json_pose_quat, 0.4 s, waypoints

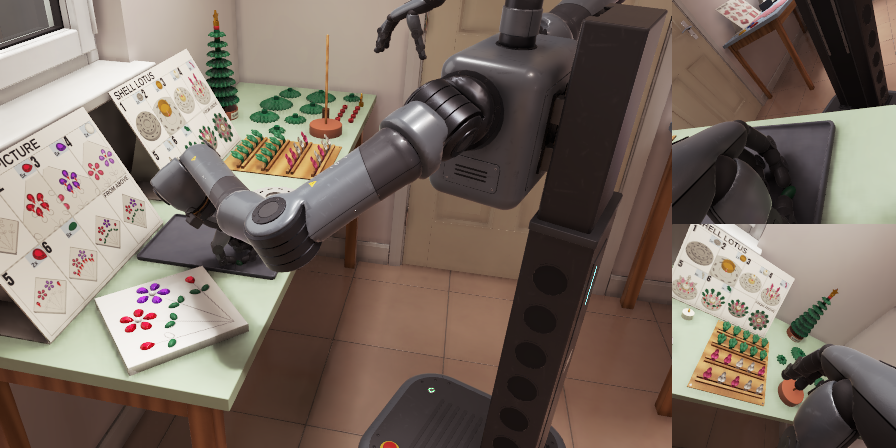R 418 -299 1096, 0 1 -100, 100 0 0, 96, tips 17 -13 122, 29 106 123, 6 107 125, -18 107 121. L 460 273 763, -6 3 -100, 45 89 0, 1, tips 17 -33 108, 25 -56 109, 6 -44 75, -13 -40 67. Camera -251 1021 1455, 46 -73 -50, -83 -55 3
{"right": {"position": [0.418, -0.299, 1.096], "rotation": [0.003, -0.708, -0.706, -0.002], "gripper": 0.096, "thumb": [0.017, -0.013, 0.122], "index": [0.029, 0.106, 0.123], "middle": [0.006, 0.107, 0.125], "ring": [-0.018, 0.107, 0.121]}, "left": {"position": [0.460, 0.273, 0.763], "rotation": [0.034, -0.232, -0.972, -0.007], "gripper": 0.001, "thumb": [0.017, -0.033, 0.108], "index": [0.025, -0.056, 0.109], "middle": [0.006, -0.044, 0.075], "ring": [-0.013, -0.040, 0.067]}}

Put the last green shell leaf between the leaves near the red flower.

{"right": {"position": [0.419, -0.298, 1.096]}, "left": {"position": [0.460, 0.272, 0.762], "rotation": [0.035, -0.207, -0.978, -0.005], "index": [0.025, -0.055, 0.108], "middle": [0.006, -0.044, 0.072], "ring": [-0.013, -0.040, 0.064]}}
